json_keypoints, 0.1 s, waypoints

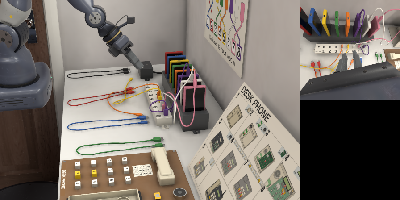R 497 -108 980, 61 -15 -77, 18 -93 32, 20. Base. Camera 312 -1496 1535, 14 88 -44, 99 -17 -1
{"arm": {"points": [423.8, -89.5, 1073.3, 493.9, -89.2, 974.0, 500.9, -126.3, 986.8]}, "base": [0.0, 0.0, 0.000]}

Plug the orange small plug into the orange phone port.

{"arm": {"points": [413.8, -99.0, 1057.6, 490.2, -98.1, 962.9, 492.2, -136.8, 972.6]}, "base": [0.5, 0.0, 0.000]}
